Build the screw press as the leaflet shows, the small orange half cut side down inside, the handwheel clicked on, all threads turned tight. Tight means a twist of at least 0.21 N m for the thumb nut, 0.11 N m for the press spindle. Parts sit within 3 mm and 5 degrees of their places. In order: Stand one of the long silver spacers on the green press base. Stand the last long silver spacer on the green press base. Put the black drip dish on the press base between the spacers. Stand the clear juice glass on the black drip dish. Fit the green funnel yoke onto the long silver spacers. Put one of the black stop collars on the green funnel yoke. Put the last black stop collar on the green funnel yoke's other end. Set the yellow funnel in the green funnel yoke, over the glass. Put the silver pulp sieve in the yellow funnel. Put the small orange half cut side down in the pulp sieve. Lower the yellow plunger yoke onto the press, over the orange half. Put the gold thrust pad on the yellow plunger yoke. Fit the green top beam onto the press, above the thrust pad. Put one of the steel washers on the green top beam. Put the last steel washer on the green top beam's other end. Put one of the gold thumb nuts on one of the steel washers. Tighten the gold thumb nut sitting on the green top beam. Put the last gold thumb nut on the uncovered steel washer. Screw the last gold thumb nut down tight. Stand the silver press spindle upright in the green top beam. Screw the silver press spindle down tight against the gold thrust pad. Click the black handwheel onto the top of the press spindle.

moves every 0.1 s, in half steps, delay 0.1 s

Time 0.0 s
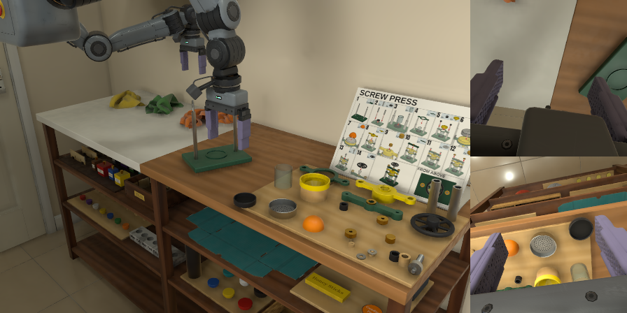C523 R497591496500600500428500570094e457458485 L461588678500600500572500430094e378556648

hold
B499498502
B498491506
B497482511
B495473517
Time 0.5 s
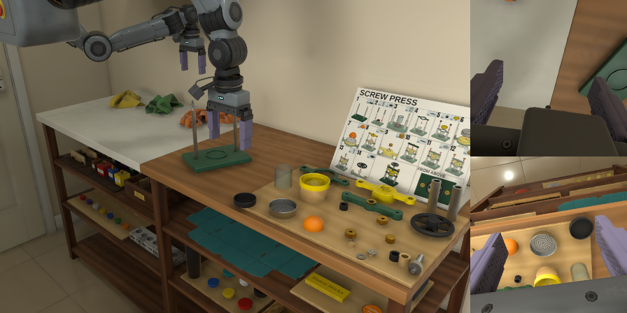C523 R500591495500600500427500568094e460458484 L461588677500600500573500432094e379556646

B493465523
B492458528
B491452532
B490446536
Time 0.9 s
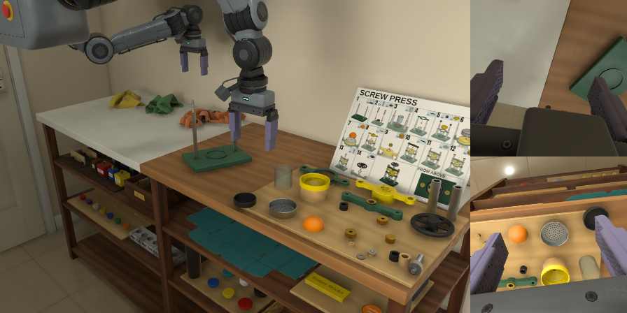C523 R517591493500600500422500562094e478458478 L463588670500600500578500438094e384556632

B489440539
B488437542
B488434543
B488432545
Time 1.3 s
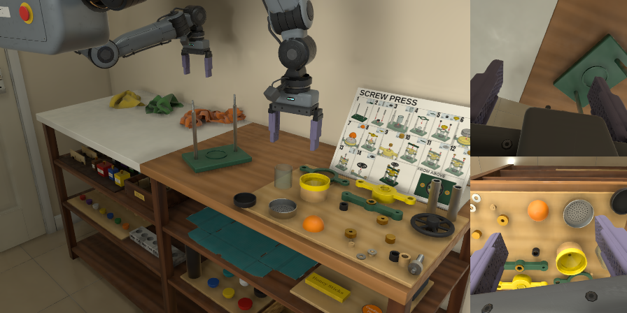C523 R543591491500600500414500552094e506458472 L467588661500600500586500448094e393556613

B489432545
B489433544
B489436542
B489439541
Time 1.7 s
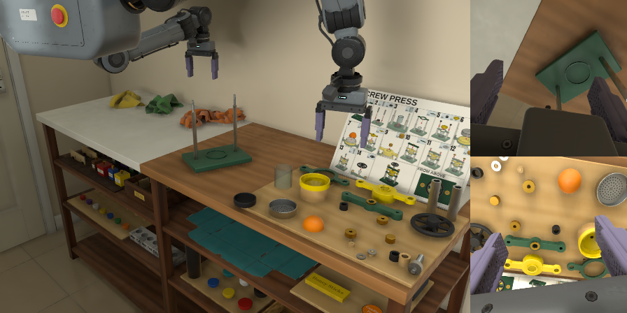C523 R571591494500600500408500540094e537458469 L473588651500600500592500460094e406556594

B489442538
B490447535
B491454531
B493461526
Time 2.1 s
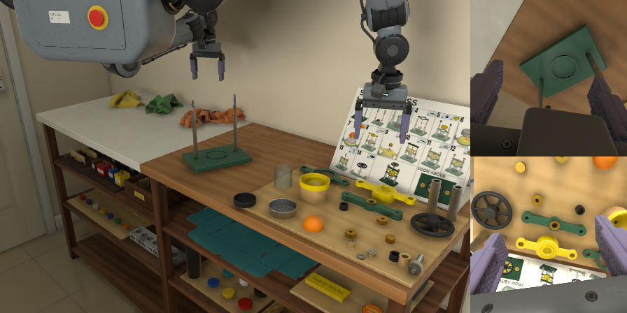C523 R594591498500600500404500529094e562458470 L478588644500600500596500471094e418556580

B494469521
B495477515
B497485510
hold
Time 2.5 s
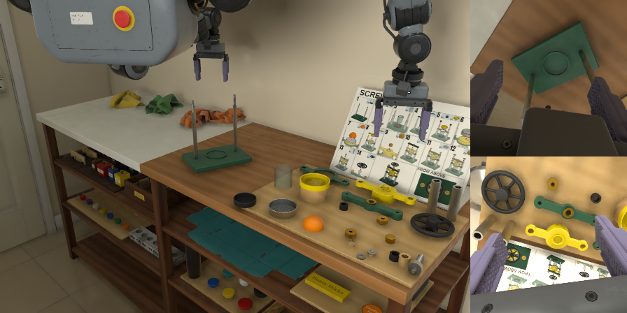C523 R603591501500600500403500525094e573458472 L481588641500600500597500475094e424556574

hold
hold
hold
hold
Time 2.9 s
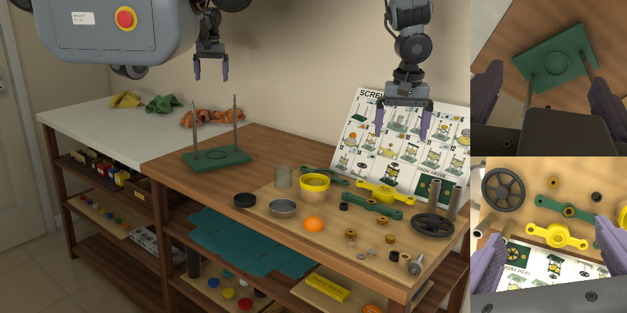C523 R603591501500600500403500524094e573458472 L480588641500600500597500476094e424556574

hold
hold
L494506506502498498500
L473522520504494494500
L442544539511488491500
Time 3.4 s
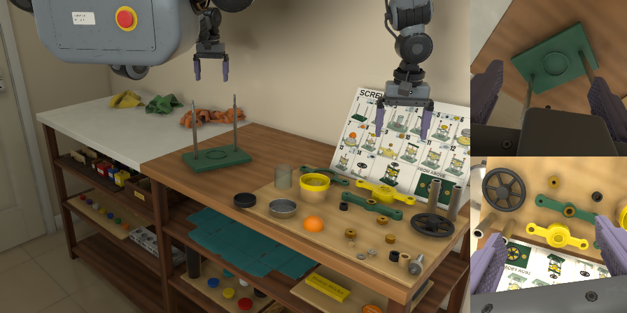C523 R603591501500600500403500524094e574458472 L479589642501600501597499477094e422558574

L407562557517482489500
L372574567525478489500
L340572571533476490500
L316562566536474494500
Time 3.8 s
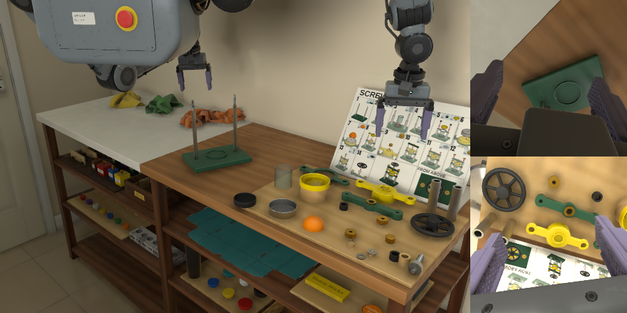C523 R603591502500600500403500524094e574458472 L456603655508598517599494490094e405570568

L304544557540476498500
L313522543540480504500e393542442
L336504529538486508500e403528448
L371490519530492508500e424516456
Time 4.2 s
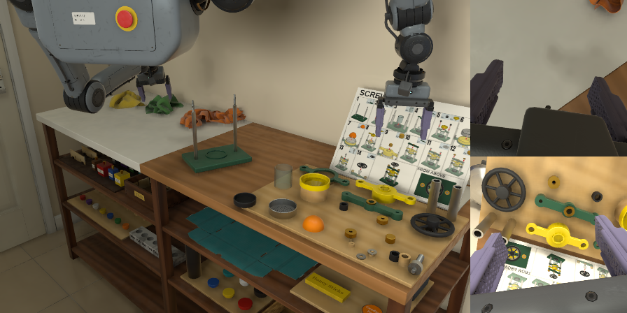C523 R603591501500600500403500524094e574458472 L415610666503589545600495505094e384579556

L417488511520494505500e450508471
L462494506510496503500e475504487
L490498501504500502500e490502495
L500498500
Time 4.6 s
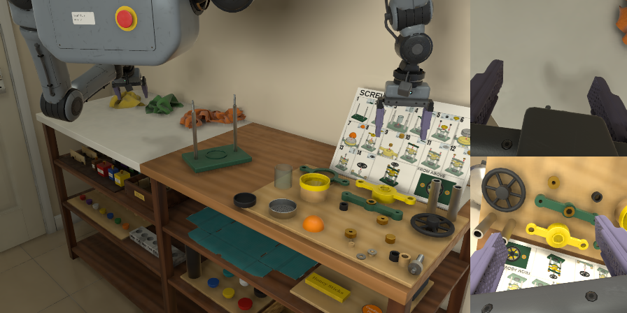C523 R603591501500600500403500524094e574458472 L400609668498583556600497508094e377580552

L500500500
hold
R500496500 L500498500
R500486500e500486500 L500486500e500486500
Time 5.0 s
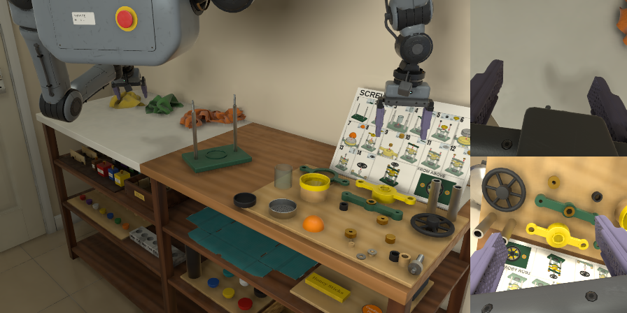C523 R603591501500600500403500524094e573457472 L400608668498583556600497507094e377580552

R500472500e502472500 L500472500e500470500
R500460500e500460500 L502460500e500460500
R500452500e496454500 L502452500e502458502
R500452500e496454500 L500450500e502458502
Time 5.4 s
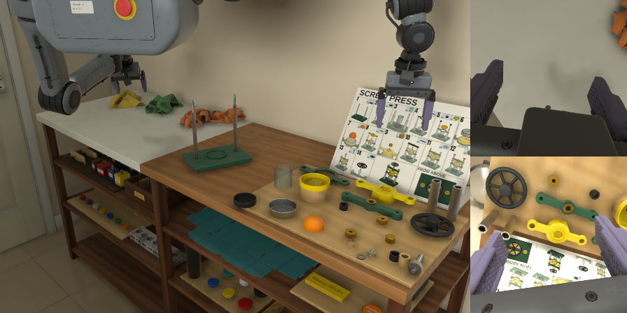C523 R603582501500600500403500524094e573449472 L400600668498583556600498507094e377573552

R500454502e498456500 L500454500e500458502
R500458500e500458500 L500460500e500458500
R500458500e500458500 L500458500e500458500
R500462500e502460500 L500460500e500458500
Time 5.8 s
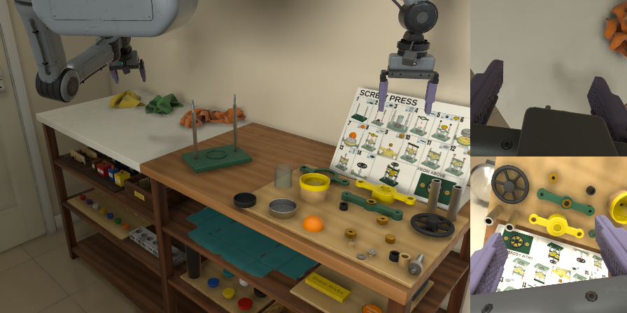C523 R603572501500600500403500524094e573439472 L400590668498583556600497507094e377563552

R500458500e500458500 L500458500e500458500
R500458500e500458500 L500460500e500458500
R500460500e500460500 L500460500e500458500
R500468500e504466500 L500466500e500460498
